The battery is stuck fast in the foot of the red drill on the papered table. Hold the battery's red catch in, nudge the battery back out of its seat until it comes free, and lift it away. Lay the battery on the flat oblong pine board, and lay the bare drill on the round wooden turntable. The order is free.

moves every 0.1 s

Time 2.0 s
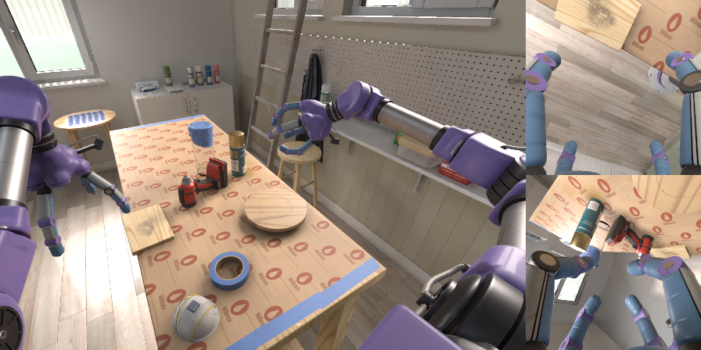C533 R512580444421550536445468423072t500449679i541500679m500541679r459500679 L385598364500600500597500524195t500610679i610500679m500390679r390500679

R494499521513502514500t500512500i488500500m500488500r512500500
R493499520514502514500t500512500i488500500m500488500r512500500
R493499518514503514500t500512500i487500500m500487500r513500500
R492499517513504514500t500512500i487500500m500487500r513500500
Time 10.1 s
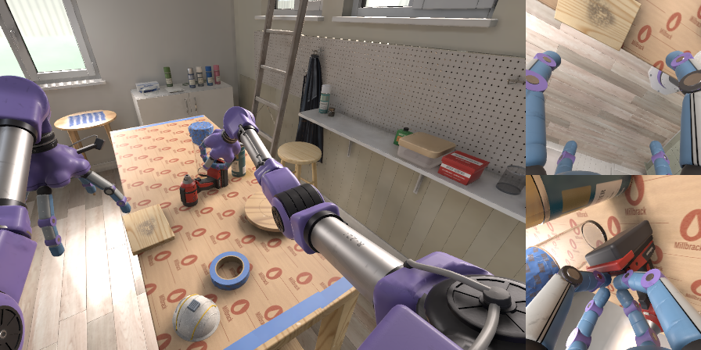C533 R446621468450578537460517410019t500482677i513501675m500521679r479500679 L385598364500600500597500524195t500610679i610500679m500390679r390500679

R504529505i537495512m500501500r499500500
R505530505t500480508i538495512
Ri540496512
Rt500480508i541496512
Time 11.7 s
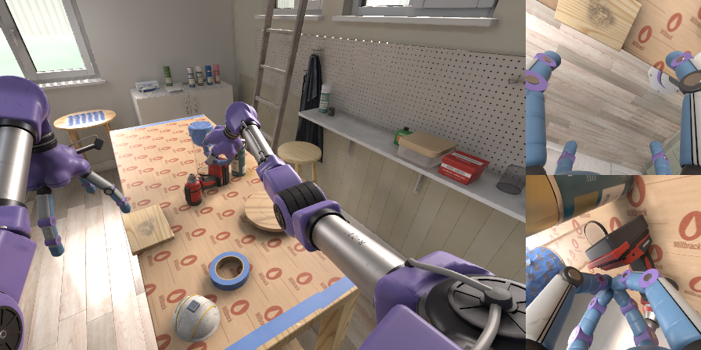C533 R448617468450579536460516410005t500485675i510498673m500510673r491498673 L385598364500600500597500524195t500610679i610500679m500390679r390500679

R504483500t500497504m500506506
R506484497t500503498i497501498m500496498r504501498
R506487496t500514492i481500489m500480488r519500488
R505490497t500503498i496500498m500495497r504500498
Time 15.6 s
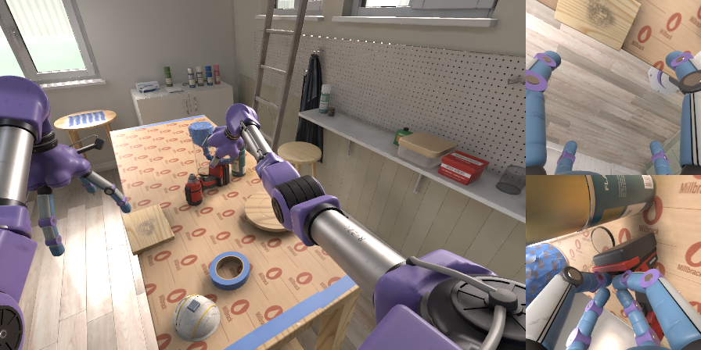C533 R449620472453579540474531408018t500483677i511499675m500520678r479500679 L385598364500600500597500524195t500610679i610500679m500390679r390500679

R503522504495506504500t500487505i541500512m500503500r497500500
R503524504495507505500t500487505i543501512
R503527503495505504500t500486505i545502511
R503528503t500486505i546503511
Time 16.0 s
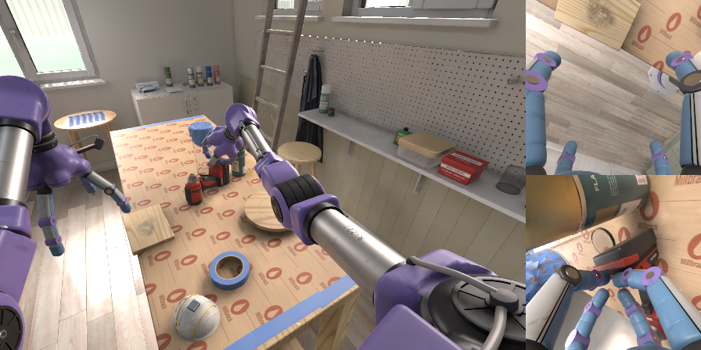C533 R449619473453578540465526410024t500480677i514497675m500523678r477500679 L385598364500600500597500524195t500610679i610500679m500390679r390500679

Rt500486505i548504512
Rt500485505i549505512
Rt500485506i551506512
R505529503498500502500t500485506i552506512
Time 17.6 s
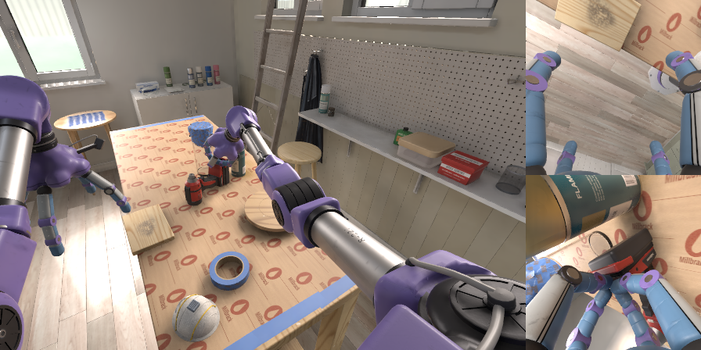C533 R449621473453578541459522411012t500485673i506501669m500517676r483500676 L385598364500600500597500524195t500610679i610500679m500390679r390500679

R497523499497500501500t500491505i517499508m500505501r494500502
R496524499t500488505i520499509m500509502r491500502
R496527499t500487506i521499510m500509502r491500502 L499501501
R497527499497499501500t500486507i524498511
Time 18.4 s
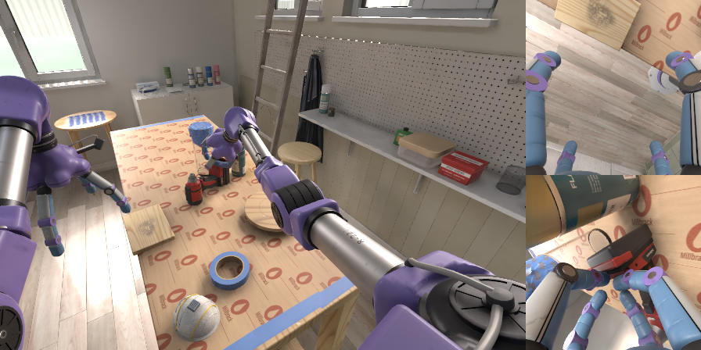C533 R448621472453578541458522412029t500479675i513500672m500527679r472500679 L385598364500600500597500524195t500610679i610500679m500390679r390500679

R501529502t500478509i541499513
R502532503498498500500t500476508i545499513m500503500r497500500
R503534503498497500500t500476508i548498512m500503500r497500500
R504536503498496499500t500477507i534494505
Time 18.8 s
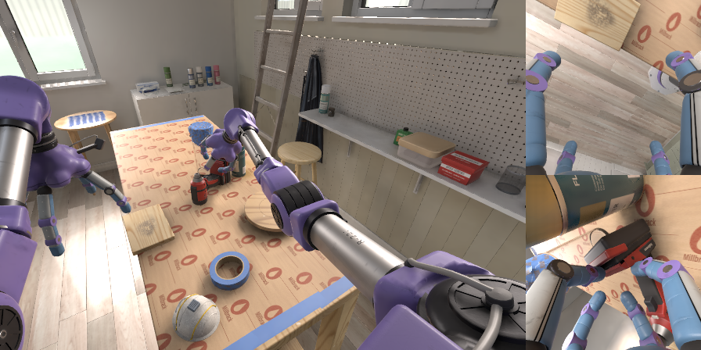C533 R448622473452577543459524412042t500469678i549506683m500531679r469500679 L385598364500600500597500524195t500610679i610500679m500390679r390500679

R504536501i519493502
R503535500i506492501
Ri497491500 L499502503
Rt500486506i490491499
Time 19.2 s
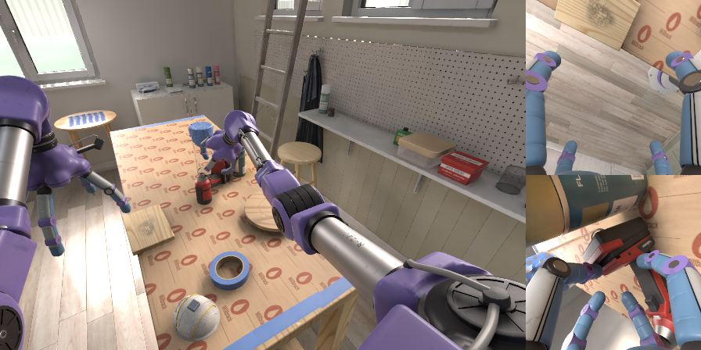C533 R448622473452576544461527412048t500464678i558504684m500531679r468500679 L385598364500600500597500524195t500610679i610500679m500390679r390500679

Rt500488506i485490498
Rt500489506i483491497
Rt500490506i484491497
Rt500488506i489493497m500504500r496500500
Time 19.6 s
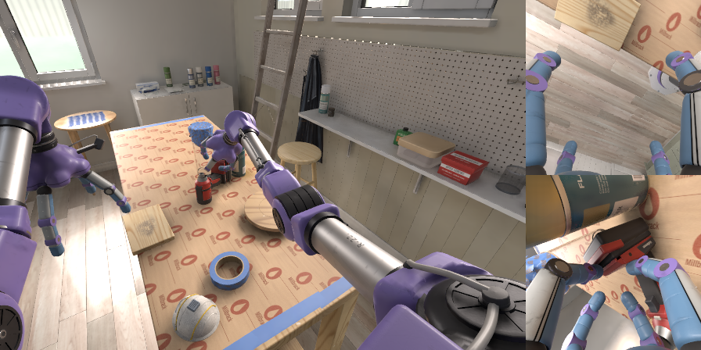C533 R448622473452575545461527412046t500466679i539499681m500532679r468500679 L385598364500600500597500524195t500610679i610500679m500390679r390500679

R502530500t500485505i494494497m500505500r495500500
R501525500
R501519500
R500512500i501498499
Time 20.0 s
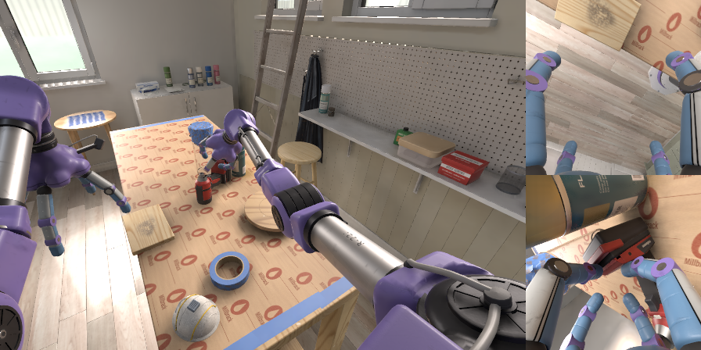C533 R448622473453576544461526412052t500465679i534495678m500536679r464500679 L385598364500600500597500524195t500610679i610500679m500390679r390500679

R500506500
R500500499t500486504i502503500
R500493498t500484503i505505501m500503500r497500500
R501485497t500489502i502505501m500501500r499500500
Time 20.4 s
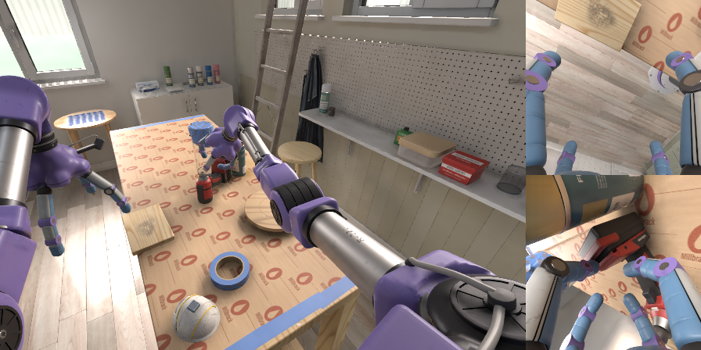C533 R447621471453579540462522410060t500457681i536497678m500537679r463500679 L385598364500600500597500524195t500610679i610500679m500390679r390500679

R501479493497502502500t500480500i512503501m500512500r488500500
R500480488495504504500t500471496i523501500m500523500r477500500
R500482481493507505500t500482496i527500500m500527500r473500500
R501482475491509507500t500495498
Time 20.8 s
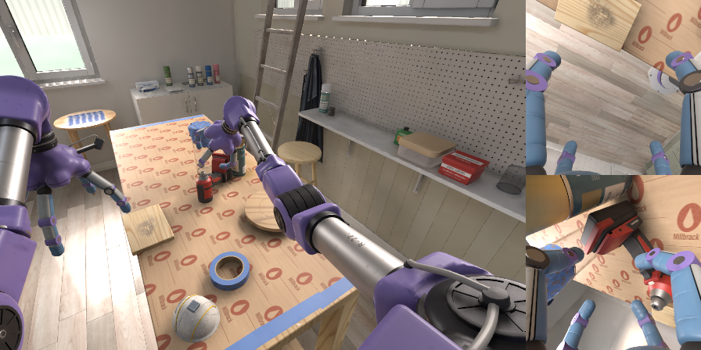C533 R448612465451579538453513413112t500428679i561500679m500561679r439500679 L385598364500600500597500524195t500610679i610500679m500390679r390500679

R502486470490510508500t500504500i510500500
R505493468489510508500t500504500
R507501466489509507500
R508507467490509507500
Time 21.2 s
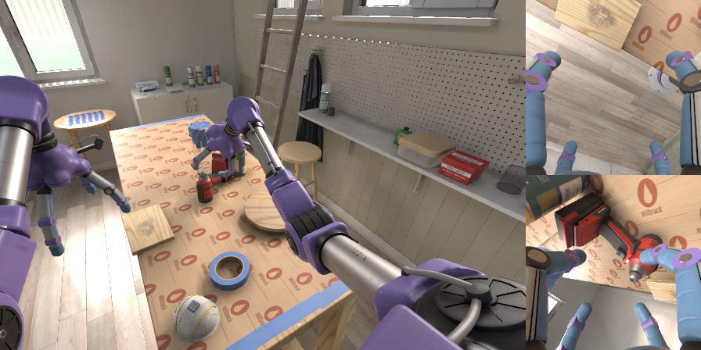C533 R450609453449578535441498419114t500433679i566500679m500566679r434500679 L385598364500600500597500524195t500610679i610500679m500390679r390500679

R508512468490510508500
R507517470489510508500
R506517474490508507500
R505515479492506506500
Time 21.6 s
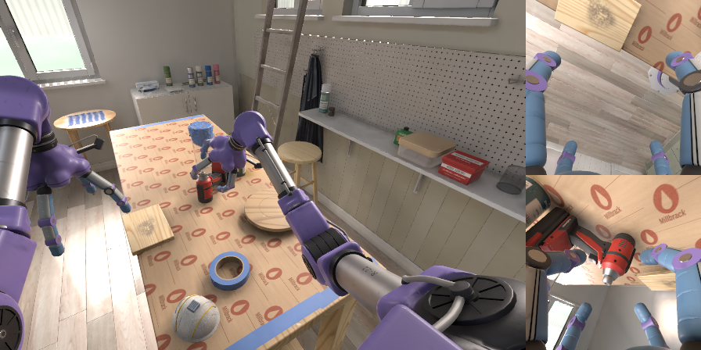C533 R453616439445577533431479431114t500433679i566500679m500566679r434500679 L385598364500600500597500524195t500610679i610500679m500390679r390500679

R504511484495504504500
R503508489
R501504494
R500502498
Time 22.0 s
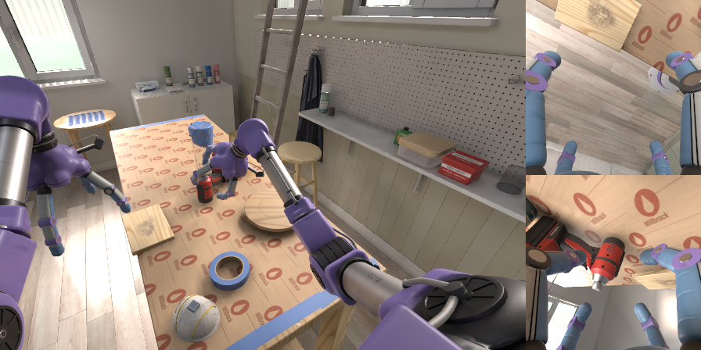C533 R454619435444576532429476434114t500433679i566500679m500566679r434500679 L385598364500600500597500524195t500610679i610500679m500390679r390500679

hold
hold
R497509503
R493518507500499500500
R489525510
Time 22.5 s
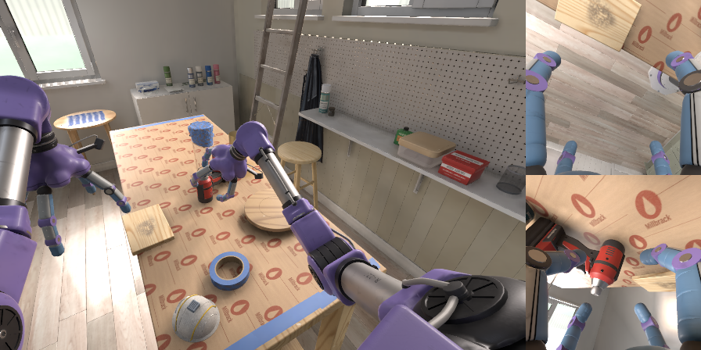C533 R453621436444577531430476433114t500433679i566500679m500566679r434500679 L385598364500600500597500524195t500610679i610500679m500390679r390500679

R487527511500499500500
R486527509
R486525508
R488518507
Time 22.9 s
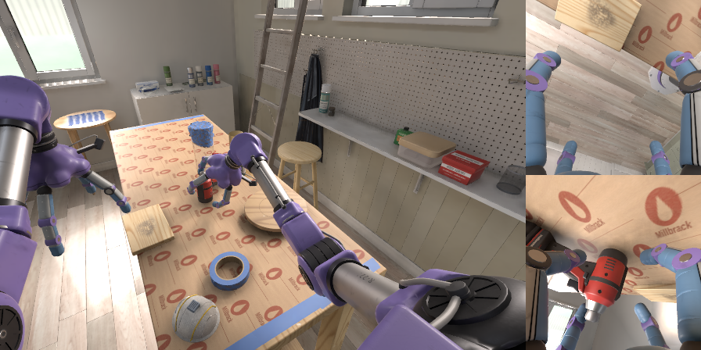C533 R447634441443577530431475432114t500433679i566500679m500566679r432500679 L385598364500600500597500524195t500610679i610500679m500390679r390500679

R490513506
R493509504
R495507502
R498503501
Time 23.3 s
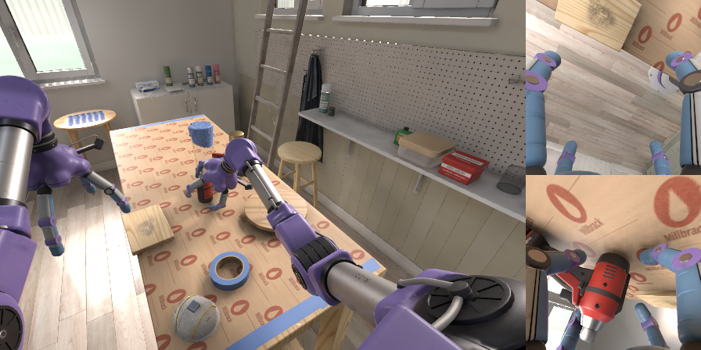C533 R443638443443577530431475432114t500433679i566500679m500566679r433500679 L385598364500600500597500524195t500610679i610500679m500390679r390500679

hold
R500500500
hold
Rt500505500i495500500m500495500r505500500
hold
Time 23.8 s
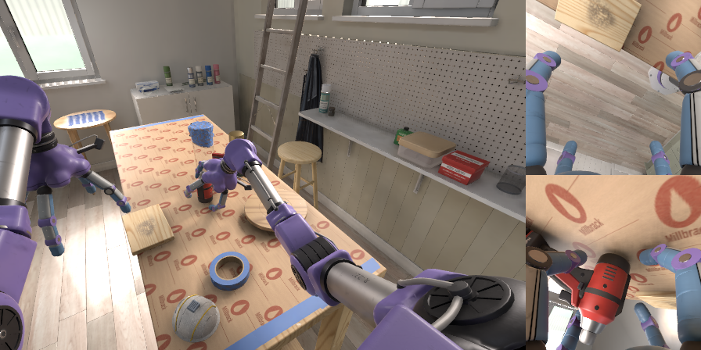C533 R443638443443577530431475432109t500436679i564500679m500564679r435500679 L385598364500600500597500524195t500610679i610500679m500390679r390500679

Rt500505500i495500500r505500500
Rt500505500i495500500m500495500r505500500
Rt500505500i495500500m500495500r505500500
Rt500505500i495500500m500495500r505500500
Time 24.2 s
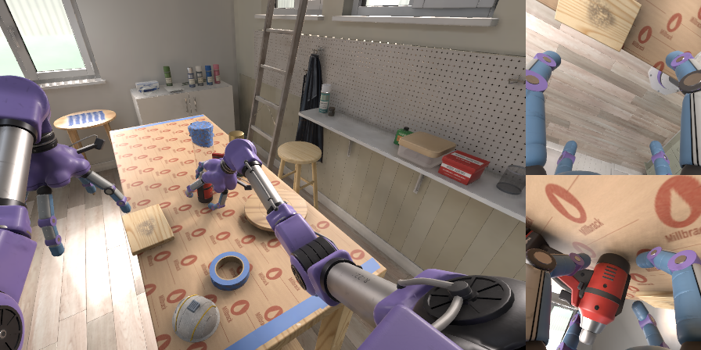C533 R443638443443577530431476432097t500442679i559500679m500559679r440500679 L385598364500600500597500524195t500610679i610500679m500390679r390500679

Rt500505500i495500500m500495500r505500500
Rt500505500i495500500m500495500r500501500
Rt500505500i495500500m500495500r499500500
Rt500505500i495500500m500495500
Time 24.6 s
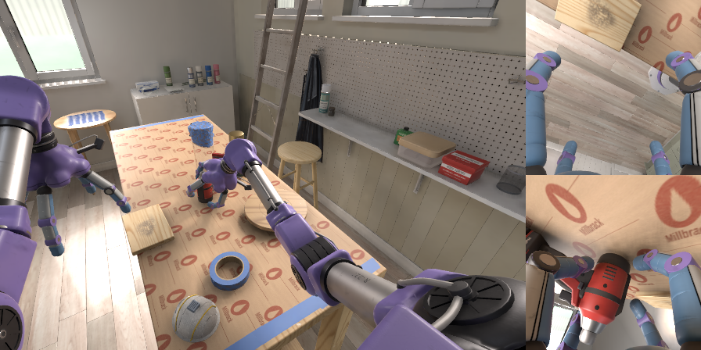C533 R443638443443577530431476432085t500448679i553500679m500553679r440500679 L385598364500600500597500524195t500610679i610500679m500390679r390500679

Rt500505500i495500500m500495500
Rt500505500i495500500m500495500
Rt500505500i495500500m500495500
Rt500505500i495500500m500495500
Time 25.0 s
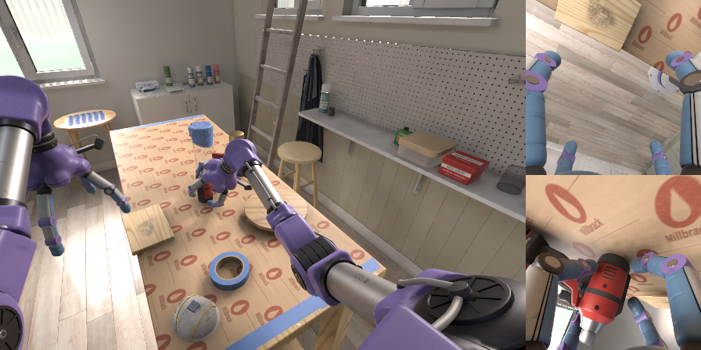C533 R443638443443577530431476432073t500455679i547500679m500547679r440500679 L385598364500600500597500524195t500610679i610500679m500390679r390500679

Rt500505500i495500500m500495500
Rt500505500i495500500m500495500
Rt500505500i495500500m500495500
Rt500501500i495500500m500495500
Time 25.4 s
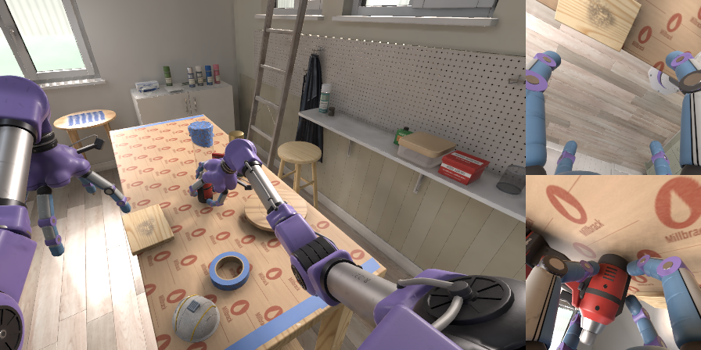C533 R443638443443577531430476432063t500458680i541500679m500541679r440500679 L385598364500600500597500524195t500610679i610500679m500390679r390500679

Ri495500500m500495500
Ri495500500m500495500
Ri495500500m500495500
Ri495500500m500495500
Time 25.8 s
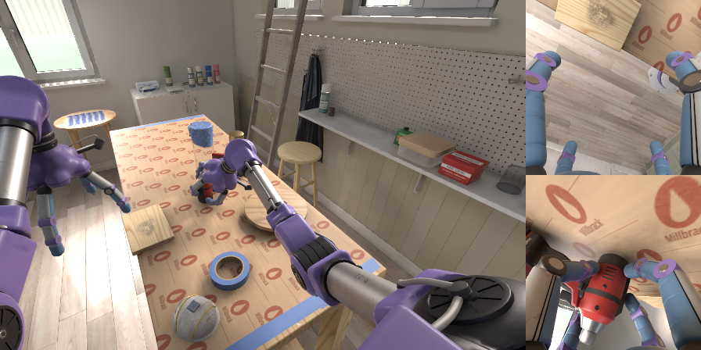C533 R443638443443577530430476432060t500457679i535500679m500536679r440500679 L385598364500600500597500524195t500610679i610500679m500390679r390500679

Ri494500500m501500500
Rt500506498i494500498m500493498r507500499
Rt500516493i480500490m500479490r522500494
Rt500525489i468500481m500467482r536500488
Rt500527487i464500478m499464479r540500485
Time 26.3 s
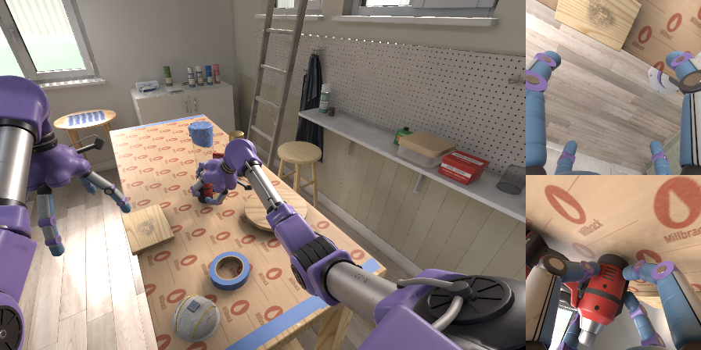C533 R443638443444577530431475432053t500459678i532501678m502532677r443499678 L385598364500600500597500524195t500610679i610500679m500390679r390500679

Ri465498479m497467481
Ri467497481r537501487
hold
Rm496468482
hold
R499499497i467496481
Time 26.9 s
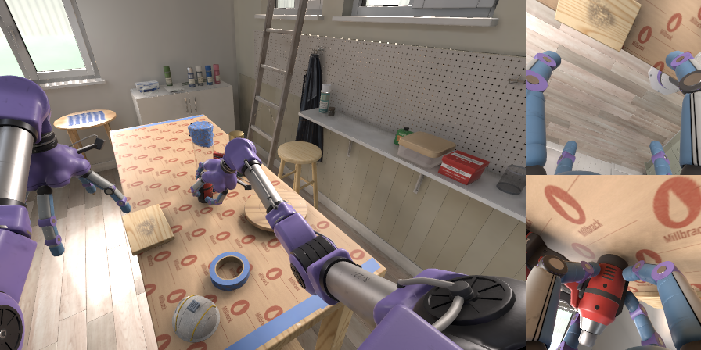C533 R443638443444577529431475433053t500459678i531502678m502531677r444500678 L385598364500600500597500524195t500610679i610500679m500390679r390500679

R498499494
R496499490
R496499486t500527487i469495481m495469482
R496499482
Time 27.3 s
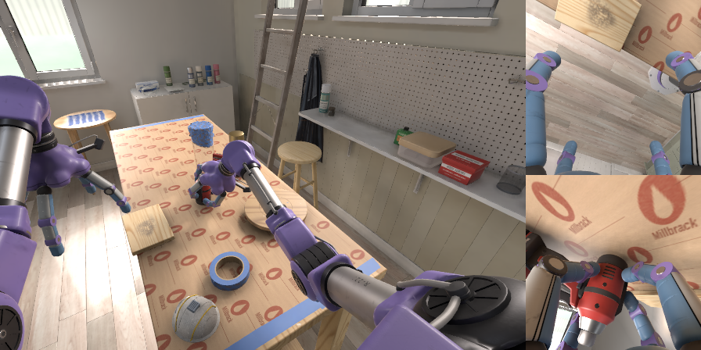C533 R442638438444577530430475433052t500459678i528501677m501531677r444499678 L385598364500600500597500524195t500610679i610500679m500390679r390500679

R496499479
R497499473501501501500i474494485
R498499468501503501500i476493487m494470483
R500499465501504500500
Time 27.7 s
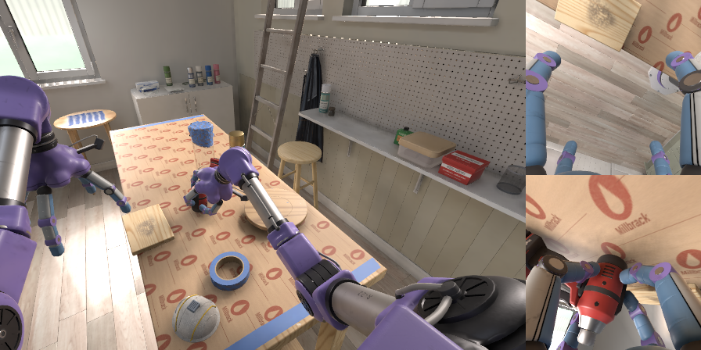C533 R441638427444577532428475435051t500459678i526501676m502530677r444499678 L385598364500600500597500524195t500610679i610500679m500390679r390500679

R501499465500504500500
R501499465500503500500t500528487i477493486m492471483r537501486
R502500464501503500500
R502500464501503500500
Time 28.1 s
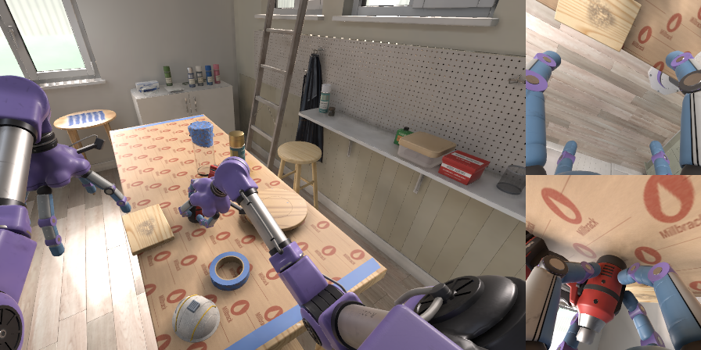C533 R442638412446577535425476439048t500461678i523498674m502529677r444500678 L385598364500600500597500524195t500610679i610500679m500390679r390500679

R501500464500503500500t500527487i480495489m491471483r539501485
R501501465500503500500i484498491m490472483r539500485
R501501466500503500500
R502501472500503500500i485500492m489472483r538498486
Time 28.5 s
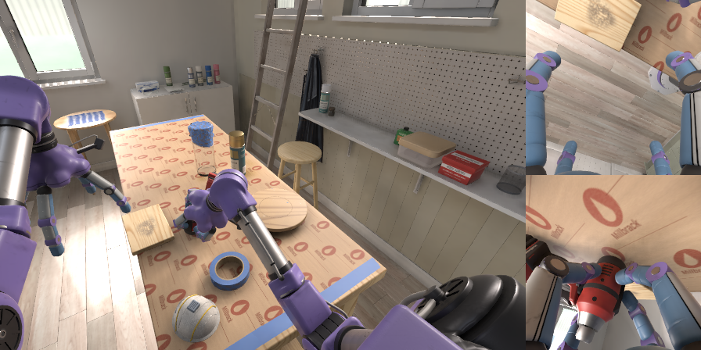C533 R443638397448576538422475442047t500462678i521496674m502529677r443501678 L385598364500600500597500524195t500610679i610500679m500390679r390500679

R501501479
R501501485500502500500i486500493m488472483r539497485
R500500488i487501494
R500501492
